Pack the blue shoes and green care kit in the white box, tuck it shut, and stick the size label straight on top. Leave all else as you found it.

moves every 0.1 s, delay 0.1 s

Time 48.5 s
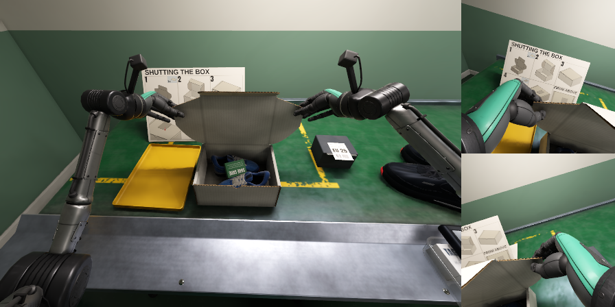C542 R551573375434565539551500586004t515536625i521553626m504557626r488560621l472556609e604572262 L459573379569564533543500410005t515466625i521447626m504445626r488439622l472443609e424593272 E502535

Rt502519492i499493496m500494497 Lt502479493i499507496m500503498r500503499
Rt503524490i499490495m500492496r500497499 Lt503474490i499509495m500505497r500503499
Rt502522491 Lt502477491m501506497r501504499
R500501497500504500500m501492496l500499500 L500499496500495500500i499510495m501507496l500501500
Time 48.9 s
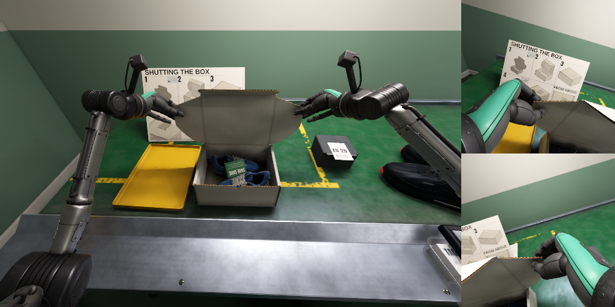C542 R551573375434565539550500586000t515540624i521552624m503556626r487558621l472552609e604572262 L460573379569565533543500410000t515461624i521449625m504444625r487439622l472448609e424593272 E502535

R499502491500512500500r500497499 L501500491500488500500i499511495
R497503486500518501500e499506495 L503500486500483500500r500505498
R496503484499520501500 L505501484500481500500i500510496
R492504483499520500500 L507501482500480499500e513510489
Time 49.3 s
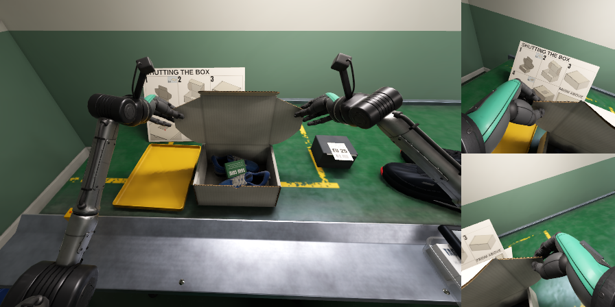C542 R551573372442564550565499576000t515540624i521552624m504556626r487558621l472551609e604573261 L460573375562565545559500419000t514461624i520449625m504444625r488439622l472449609e426596269 E502535

R488505480500520500500 L512502479500480499500e506507491
R482506478500519501500 L517503477500481500500e505505494
R477506479499518501500t503519492m500490496 L522503478499483500500e510503499
R472506482499516501500 L526502481499485500500e509499505
